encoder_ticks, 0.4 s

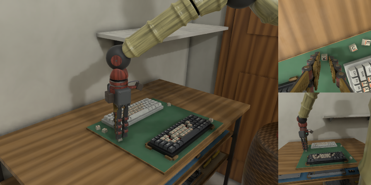R joints -48 27 26 74 0 53 -36, 477 494 49, 0 0 -100, 99 -11 0, 22. Torso joints 95. Camera -173 912 512, 73 -57 -37, -61 -79 2
1504,2357,2346,2887,2050,2650,1639,22,95

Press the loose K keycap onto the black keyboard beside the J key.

1504,2364,2350,2885,2050,2641,1628,22,95
